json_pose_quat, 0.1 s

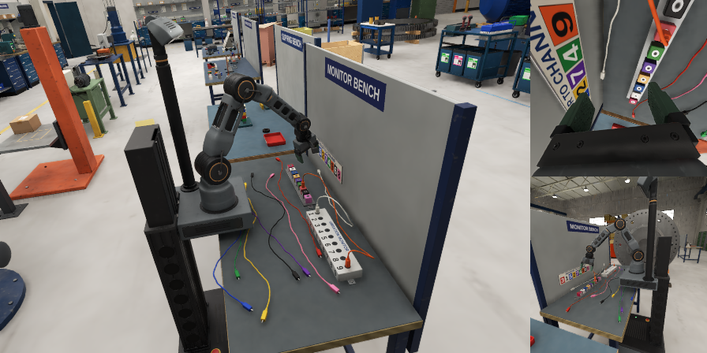R 499 199 177, 23 21 -95, -91 -31 -29, 84. Base. Camera 104 -1137 853, 12 86 -49, 98 -18 -8
{"arm": {"position": [0.499, 0.199, 0.177], "rotation": [0.153, -0.808, 0.568, -0.035], "gripper": 0.084}, "base": [0.000, 0.000, 0.000]}

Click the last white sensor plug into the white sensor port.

{"arm": {"position": [0.501, 0.223, 0.168], "rotation": [0.166, -0.775, 0.610, 0.024]}}
